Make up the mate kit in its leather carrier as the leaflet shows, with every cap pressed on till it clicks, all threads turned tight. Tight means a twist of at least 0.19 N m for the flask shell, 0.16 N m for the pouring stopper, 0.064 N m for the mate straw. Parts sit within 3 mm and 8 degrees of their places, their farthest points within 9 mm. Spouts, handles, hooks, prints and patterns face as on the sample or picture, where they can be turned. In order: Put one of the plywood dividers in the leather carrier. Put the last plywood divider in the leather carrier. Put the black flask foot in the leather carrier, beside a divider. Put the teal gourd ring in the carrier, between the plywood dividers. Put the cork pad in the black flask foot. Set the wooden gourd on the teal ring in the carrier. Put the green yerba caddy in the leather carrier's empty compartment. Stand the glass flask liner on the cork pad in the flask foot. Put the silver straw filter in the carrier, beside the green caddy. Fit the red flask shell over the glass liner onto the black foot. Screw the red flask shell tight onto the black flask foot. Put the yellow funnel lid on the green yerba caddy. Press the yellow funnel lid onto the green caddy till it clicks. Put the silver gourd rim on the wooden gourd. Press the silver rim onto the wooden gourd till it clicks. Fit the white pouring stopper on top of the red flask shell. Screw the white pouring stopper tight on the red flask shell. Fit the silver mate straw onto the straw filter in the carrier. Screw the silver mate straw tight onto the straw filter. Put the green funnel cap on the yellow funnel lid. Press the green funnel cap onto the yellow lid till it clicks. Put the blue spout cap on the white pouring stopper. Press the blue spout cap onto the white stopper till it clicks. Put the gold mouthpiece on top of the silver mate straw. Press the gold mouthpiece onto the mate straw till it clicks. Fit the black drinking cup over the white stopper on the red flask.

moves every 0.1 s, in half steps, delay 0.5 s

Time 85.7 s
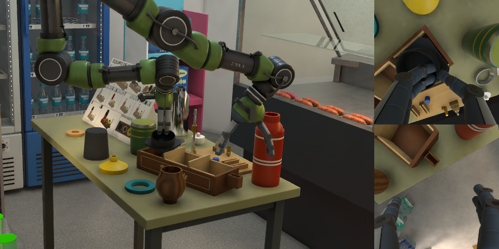C517 R548634624500600500599500515126t500425646i512574647m488574647e490549595 L486644694499600509486491599000t500509644i512493647m488493646e402591673

L498518499504500500500
L497514501504500500500
L498514504506500501500
L498514504506500501500
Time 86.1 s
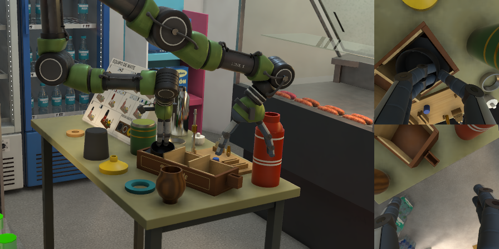C517 R548634624500600500599500515126t500425646i512574647m488574647e490549595 L486654694498599511486488598000t500509644i512494647m488493646e403591673

L498514504508500502500
L498514504509500500500
L496514503511500501500
L496512503511500501500
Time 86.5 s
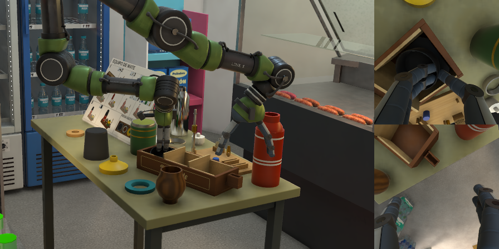C517 R548634624500600500599500515126t500425646i512574647m488574647e490549595 L486658694498599514486486598000t500509644i512494647m488493646e404591673

hold
hold
hold
Lt500490496i500510495m500509496
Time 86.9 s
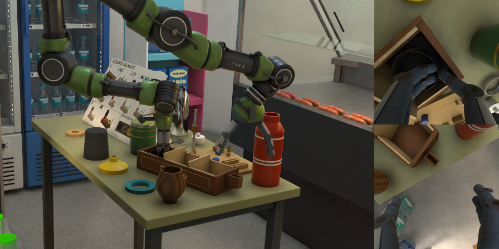C517 R548634624500600500599500515126t500425646i512574647m488574647e490549595 L486660695498598517486483597000t500510645i512494647m488493646e405591673

Lt500497499i500504499m500503499
Lt500501500i500499500m500499500
Lt500502500i500498500m500498500
L498500499t500503500i500497500m500497500
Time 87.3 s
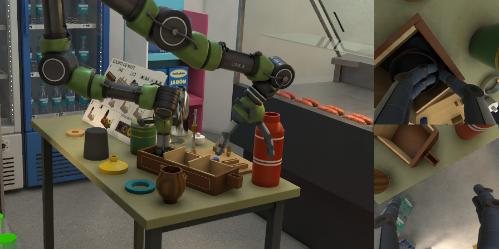C517 R548634624500600500599500515126t500425646i512574647m488574647e490549595 L486662695497597522486478596000t500510645i512494647m488493646e406591673

L498500499t500503500
Lt500503500m500498500
Lt500503500
L498496499
L498482499t500502500
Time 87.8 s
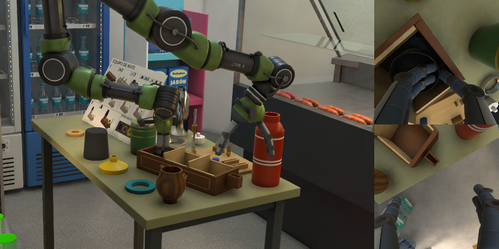C517 R548634624500600500599500515126t500425646i512574647m488574647e490549595 L486662696497597522486477596003t500512645i512492647m488491647e406591673

L498464499i500499499
L498446499t500499500i500497499m500499500
L498436499
L498442499m500498500
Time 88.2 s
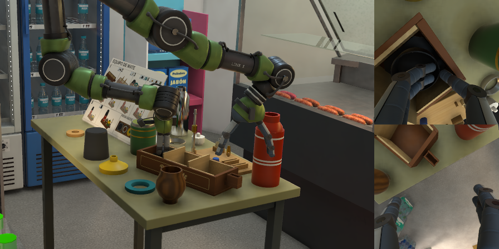C517 R548634624500600500599500515126t500425646i512574647m488574647e490549595 L486662696497597522486477596008t500514645i512490647m488489647e406591673

L498454499
L498474499
hold
hold
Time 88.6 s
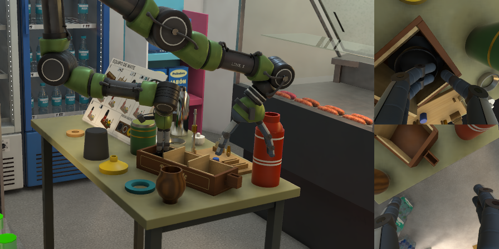C517 R548634625500600500599500515126t500425646i512574647m488574647e490549595 L486658696497597522486477596010t500516645i512489647m488489647e405591673

hold
L496486491500502500500t500505500i500495500m500495500
L491476478497506501500t500511500i500488500m500488500
L481476453494510499500
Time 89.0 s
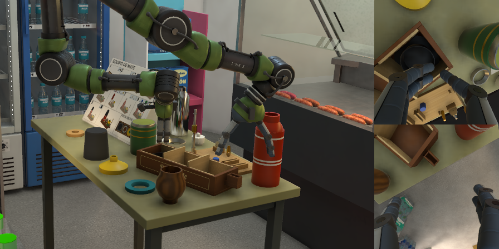C517 R548634624500600500599500515126t500425646i512574647m488574647e490549595 L486649696497597522486478596011t500515645i512487646m488487647e404591673

L469488427491514500500m500493500
L460506404489516499500
L459518393487516500500
L462528387484516501500
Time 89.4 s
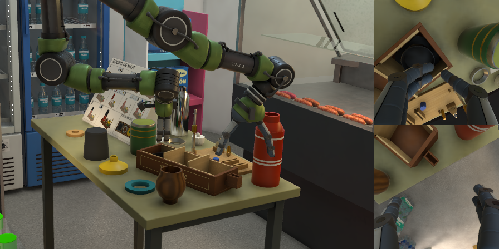C517 R548634625500600500599500515126t500425646i512574647m488574647e490549595 L486648695497597522487478597016t500517645i512485646m488484647e403591673

L467534387484516501500
L471540387482516500500
L477544393482516500500
L485548408484514501500
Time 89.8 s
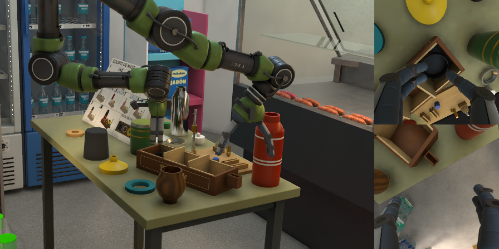C517 R548634624500600500599500515126t500425646i512574647m488574647e490549595 L481647683499598518495482598033t500526645i512475646m488475647e398591674

L492550427486512502500
L495546451488508501500
L497538474
L498522490496502500500
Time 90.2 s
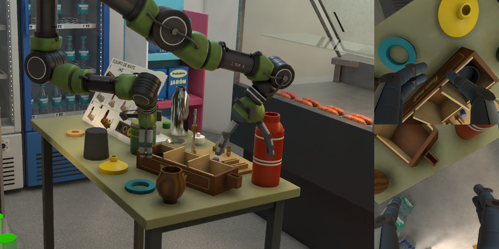C517 R548634624500600500599500515126t500425646i512574647m488574647e490548595 L476653663500600509504491600034t500526645i512475646m488475647e396591675

hold
hold
hold
L498514499
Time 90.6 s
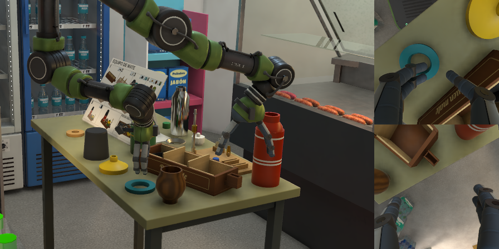C517 R548634624500600500599500515126t500425646i512574647m488574647e490548595 L474661651500600502511498599034t500526645i512475646m488475647e398591675

L499530497
L499540497
L498536499
L498524499
L497512501
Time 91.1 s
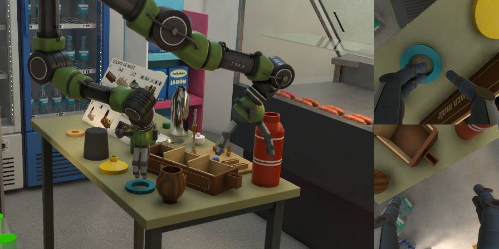C517 R548634624500600500599500515126t500425646i512574647m488574647e490549595 L474663651500600500511500599034t500526645i512475646m488475647e398591675

hold
hold
hold
hold
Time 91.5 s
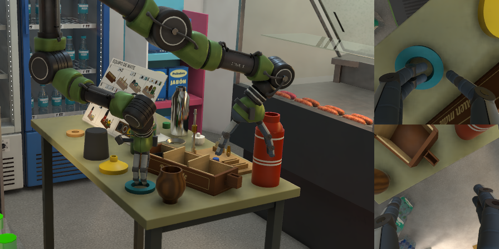C517 R548634624500600500599500515126t500425646i512574647m488574647e490548595 L474669650500600500511500599034t500526645i512475646m488475647e400591674

L498500499t500496500i500505500m500505500
hold
L498502499t500496500i500505500m500505500
Lt500496500i500505500m500505500
Lt500496500i500505500m500505500
Lt500501500i500505500m500505500
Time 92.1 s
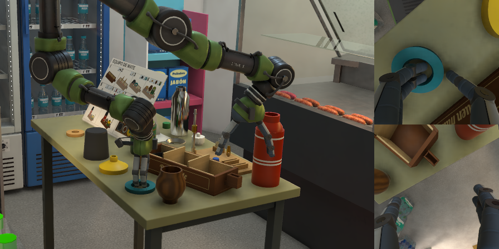C517 R548634624500600500599500515126t500425646i512574647m488574647e490549595 L474670651500600500511500599033t500526645i512475646m488475647e400591674

Lt500497499i500503499m500503499
Lt500488496i500508497m500508497
Lt500479491i500513494m500514494
Lt500478490i500515494m500515494
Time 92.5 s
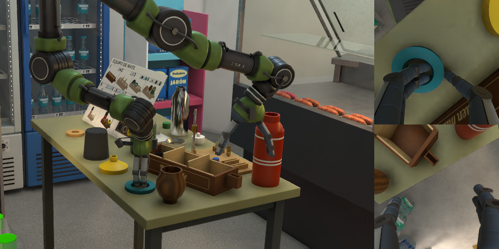C517 R548634624500600500599500515126t500425646i512574647m488574647e490548595 L474670650500600500511500599023t500521645i512481647m488481647e400591674

Lt500479491i500516494m500516494
L498498499
L498490499
L498482499
L498476499
L500472500
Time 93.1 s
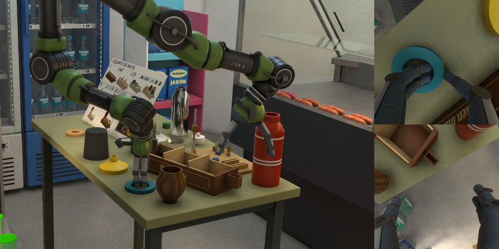C517 R548634624500600500599500515126t500425646i512574647m488574647e490548595 L474670651500600500511500599019t500519644i512483646m488483646e400591674

L500464500
L502454501
L509440504504498500500t500483493i500517493m500516493
L521430512510496498500
L542426532514494498500
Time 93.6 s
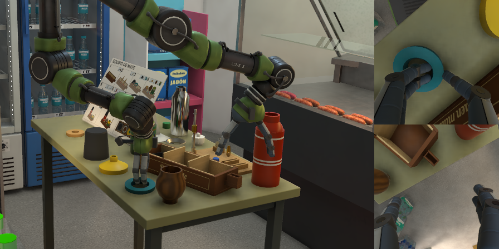C517 R548634624500600500599500515126t500425646i512574647m488574647e490548595 L474669651500600500511500599018t500518644i512483646m488483646e399591674

L561430553520492496500
L575436569521490497500
L581440576523490498500
L583444579522488500500
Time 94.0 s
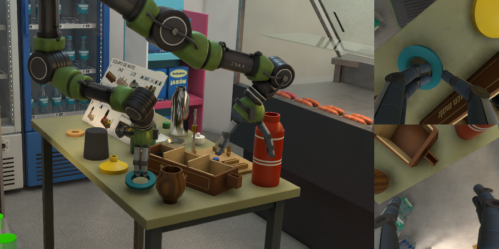C517 R548634624500600500599500515126t500425646i512574647m488574647e490549595 L475661651500600501511499599016t500516643i512483646m488483646e398591675

L582448578522488500500
L580458569521488499500
L571468555518488500500
L554488536516490499500
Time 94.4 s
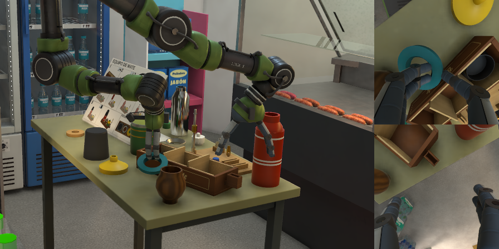C517 R548634624500600500599500515126t500425646i512574647m488574647e490548595 L484649659501599510507490599016t500516643i512483646m488484646e404591672

L533504519512492499500
L515510505507496499500
Lt500484494i500518493
hold
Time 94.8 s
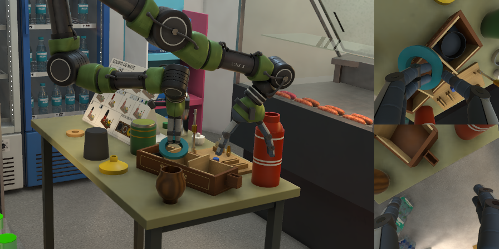C517 R548634624500600500599500515126t500425646i512574647m488574647e490549595 L497641671500598521501479598016t500516643i512483646m488484646e416590668

hold
L498514499
L498530499
L498544499
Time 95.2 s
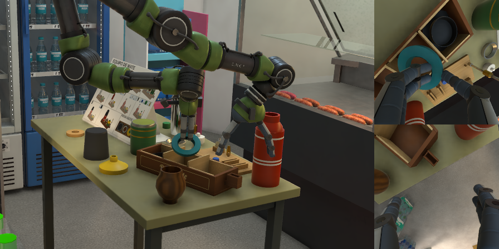C517 R548634624500600500599500515126t500425646i512574647m488574647e490549595 L506640677498595530495470595016t500516643i512483646m488484646e424588667

L498550499
L498552499
L497552496
L497548496
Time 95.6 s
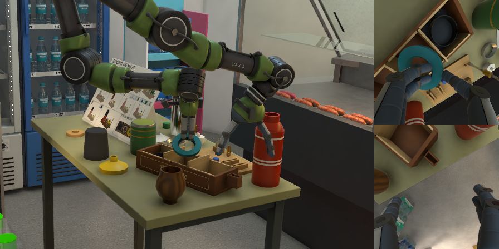C517 R548634624500600500599500515126t500425646i512574647m488574647e490549595 L506641677498595530495470595016t500516644i512484646m488484646e424588667

L497542496
L498530499
L498522499
L498516499
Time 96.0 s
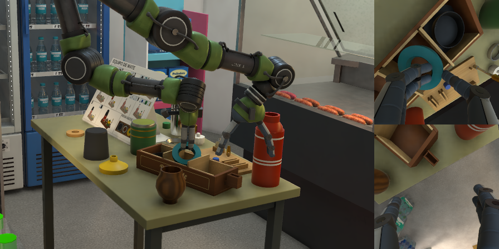C517 R548634624500600500599500515126t500425646i512574647m488574647e490549595 L506648677498595530495470595016t500516644i512484646m488484646e425588666

L497516501
L497514501
L497514501
L498510499
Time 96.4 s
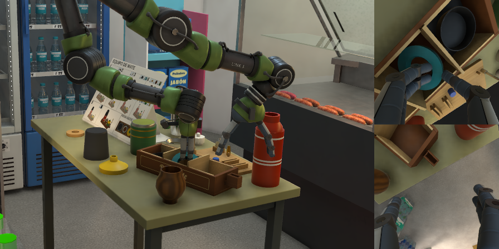C517 R548634624500600500599500515126t500425646i512574647m488574647e490549595 L506657677498595530495470595016t500516644i512484646m488484646e427587666

Lt500481492i500514494m500514495
hold
hold
Lt500484494i500510496m500510497
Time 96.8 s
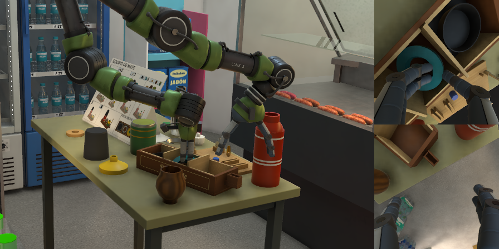C517 R548634624500600500599500515126t500425646i512574647m488574647e490549595 L506659677499595530495470595016t500518645i512485646m488485645e428587666

Lt500495498i500503499m500503499
Lt500501500i500499500m500499500
Lt500502500i500498500m500498500
L498500499i500498500m500497500
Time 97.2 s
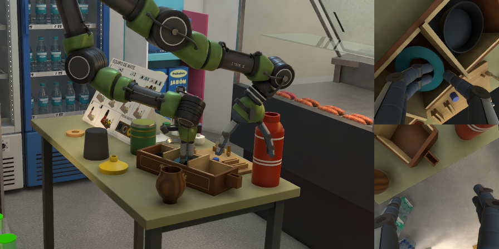C517 R548634625500600500599500515126t500425646i512574647m488574647e490549595 L506661677499595530495470595016t500519645i512486645m488486645e428587666

hold
L498496499i500497500m500498500
L498482499i500496501m500497501
L498466499m500497501
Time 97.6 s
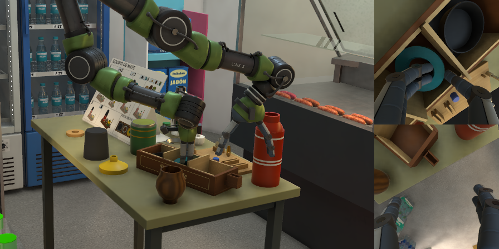C517 R548634624500600500599500515126t500425646i512574647m488574647e490549595 L506661677498595530495470595019t500521645i512485645m488485645e428587666

L497450501m500497501
L497442501i500498500
L497448501i500499500
L498460499
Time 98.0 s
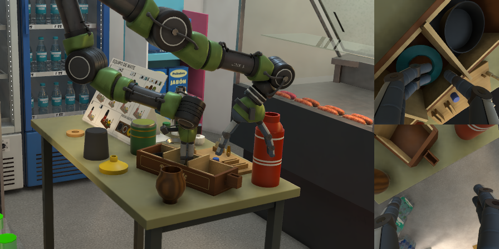C517 R548634624500600500599500515126t500425646i512574647m488574647e490549595 L506661677498595530495470595022t500522645i512483645m488483645e428587665

L498476499
hold
hold
hold
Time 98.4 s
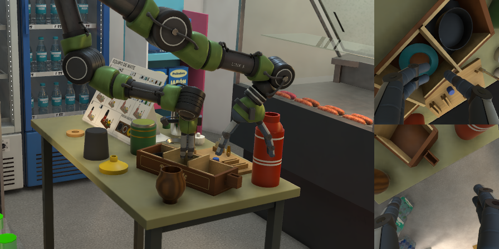C517 R548634624500600500599500515126t500425646i512574647m488574647e490549595 L506653677499595530495470595025t500522645i512480646m488480646e426588666

L487488503495500502500
L473476509487502503500
L444472523482500505500
L414476538478496505500
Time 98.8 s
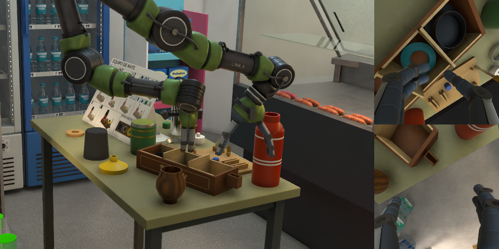C517 R548634624500600500599500515126t500425646i512574647m488574647e490549595 L506649677498595530495470595025t500522645i512479646m488479646e425588666

L392486551478488505500
L382492558479480505500
L381496564484474505500
L384498567486470506500
L387498574488464505500
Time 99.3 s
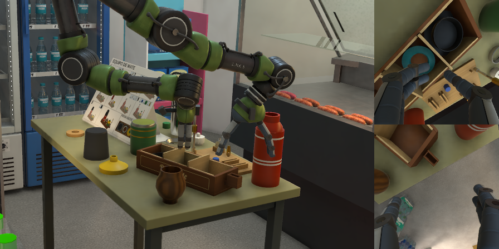C517 R548634624500600500599500515126t500425646i512574647m488574647e490549595 L503646678497597525496475597025t500522645i512479646m488479646e421589668

L389496579489462504500
L394494583492458503500
L397494585493456501500
L402496585495454502500
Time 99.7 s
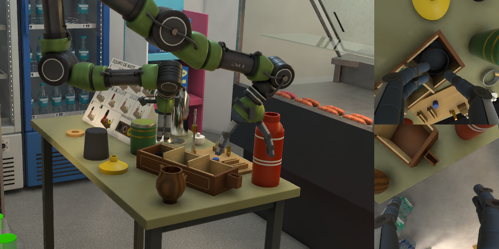C517 R548634625500600500599500515126t500425646i512574647m488574647e490549595 L484644687493599512487488598025t500522645i512479646m488479646e404591673

L408496586496454503500
L412498588497454501500
L416500588499454502500
L419502587500452500500
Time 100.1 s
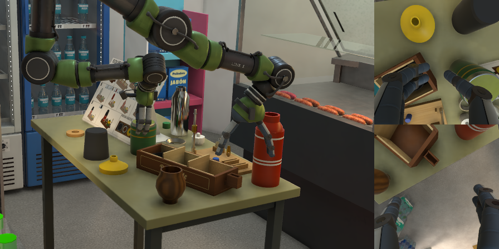C517 R548634624500600500599500515126t500425646i512574647m488574647e490548595 L465644701489599502466494594025t500522645i512479646m488479646e391590672

L421504588500452500500
L422506589502452501500
L425510588503454499500
L425512588504454500500
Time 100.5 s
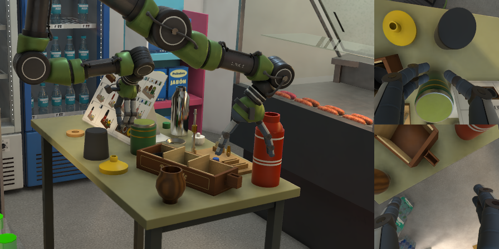C517 R548634624500600500599500515126t500425646i512574647m488574647e490548595 L449643715489599495442498581025t500522645i512479646m488479646e387590666

L428516587504454500500
L428520587504454500500
L430524586505454498500
L431530584507454499500
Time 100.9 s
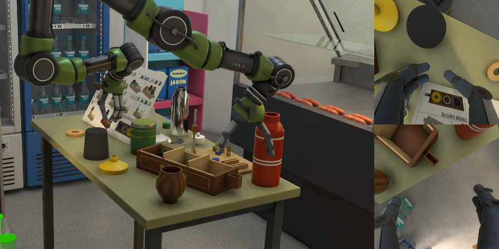C517 R548634624500600500599500515126t500425646i512574647m488574647e490548595 L435644730492599491421499562025t500522645i512479646m488479646e392590663

L431534580507454499500
L437540574510454498500
L440544566510454498500
L452546552512458499500
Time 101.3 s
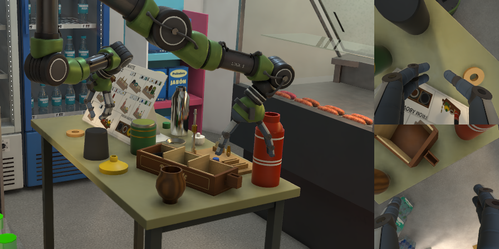C517 R548634625500600500599500515126t500425646i512574647m488574647e490548595 L423647745495599490408499538025t500522645i512479646m488479646e399591668

L463544538511464501500
L477536520508474502500
L488526510506482501500
L495514502504490500500
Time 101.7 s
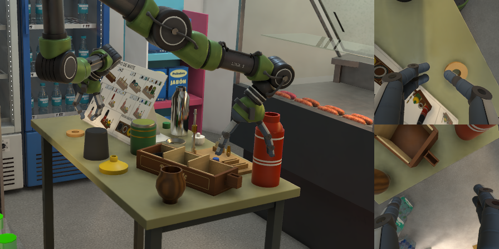C517 R548634625500600500599500515126t500425646i512574647m488574647e490548595 L412653759499600493401500512025t500522645i512479646m488479646e403591678

hold
hold
hold
L500514500
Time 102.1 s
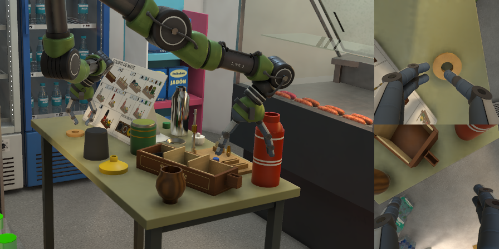C517 R548634625500600500599500515126t500425646i512574647m488574647e490548595 L405661767500600499401500489025t500522645i512479646m488479646e404590686

L501530498
L501540498
L501536498
L498524499500500500500
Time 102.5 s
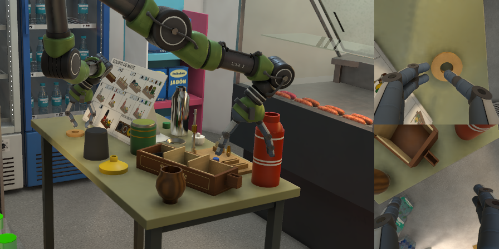C517 R548634625500600500599500515126t500425646i512574647m488574647e490548595 L404663767500600500401500485025t500522645i512479646m488479646e404590687

hold
hold
hold
L499500497t500496500i500503500m500503500
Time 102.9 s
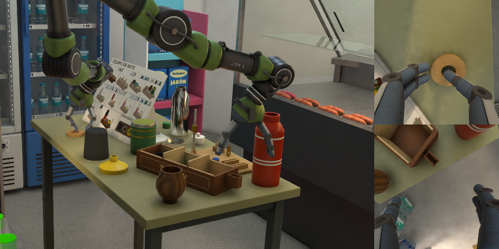C517 R548634625500600500599500515126t500425646i512574647m488574647e490548595 L405668767500600500401500485025t500522645i512479646m488479646e405590688

Li500504500m500504500
Lt500496500m500504500
L499500497t500496500i500504500m500504500
Lt500496500i500504500m500504500
Lt500501500i500504500m500504500
Lt500497499i500501499m500502499
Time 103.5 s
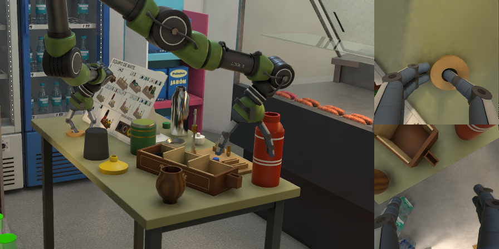C517 R548634625500600500599500515126t500425646i512574647m488574647e490548595 L405670768500600500401500485024t500521645i512480646m488480646e405590689

Lt500491497i500505498m500506498
Lt500485494i500509496m500509496
Lt500484493i500511496m500511496
Li500512496m500512496
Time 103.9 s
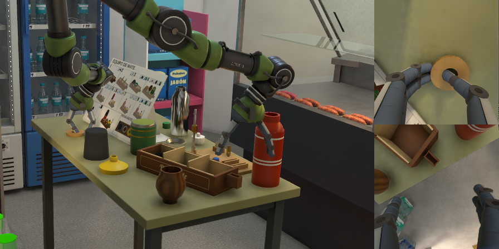C517 R548634625500600500599500515126t500425646i512574647m488574647e490548595 L405670767500600500401500485016t500517645i512484646m488484647e405590689

L499496497t500489496i500510497m500510497
L499482497t500491497i500508497m500509497
L499464497
L498448499
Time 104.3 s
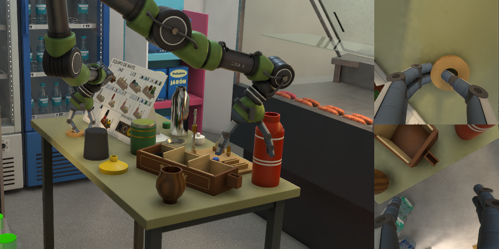C517 R548634625500600500599500515126t500425646i512574647m488574647e490548595 L405670767500600500401500485013t500515645i512485646m488485646e405590689

L499440497501502498500
L508442493503506490500
L521446486505512480500
L545446473508512470500
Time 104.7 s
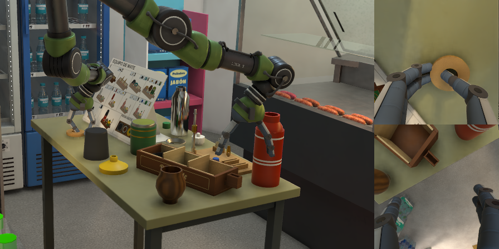C517 R548634625500600500599500515126t500425646i512574647m488574647e490548595 L405670767500600500401500485013t500515644i512485646m488485647e405590688

L569442460510510462500
L589442446510502462500
L597444439509492464500t500489496i500509497m500510496
L600448434507482468500t500488495i500510496m500511495
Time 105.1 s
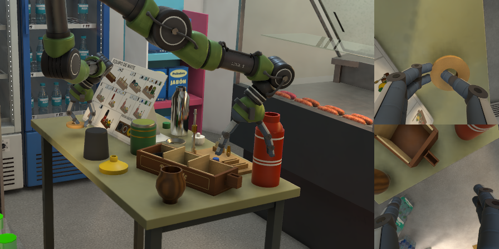C517 R548634625500600500599500515126t500425646i512574647m488574647e490548595 L405661767502600501401502486013t500515645i512485646m488485646e404590686

L597450430504472469500t500486494i500511496m500512495
L590454426503466472500
L584458426504462475500
L576464428504458479500
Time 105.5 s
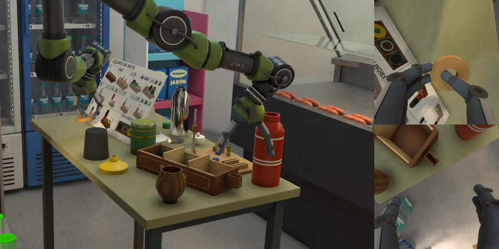C517 R548634625500600500599500515126t500425646i512574647m488574647e490548595 L416651762520598505403521492013t500515645i512485646m488485646e402591676

L570468432503456481500
L562470435501456485500
L559474435500454487500
L554478435501454489500
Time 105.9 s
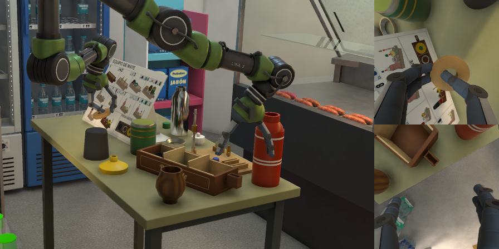C517 R548634625500600500599500515126t500425646i512574647m488574647e490548595 L433643751536592513410538480013t500515644i512485646m488485646e399591666

L554480437500454491500
L549482437500454491500
L548484439499454493500
L546486438500454496500
